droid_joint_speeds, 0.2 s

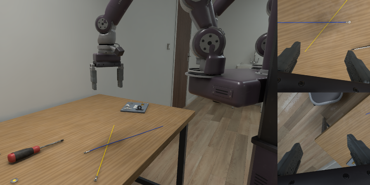R joints -31 -5 14 127 0 44 31, 282 -54 318, 0 0 -100, 0 100 0, 94. L joints 53 18 17 109 0 36 -53, 278 476 239, 0 0 -100, 0 100 0, 94. Torso joints 779. Base. Camera -433 722 388, 86 -46 -23, -47 -88 1

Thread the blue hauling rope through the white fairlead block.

[-0.02, -0.01, 0.00, 0.01, 0.00, 0.00, 0.02, 0.00, 0.01, -0.01, 0.00, 0.01, 0.01, 0.00, -0.02, 0.00, 0.000, 0.131, 0.082, -0.39]
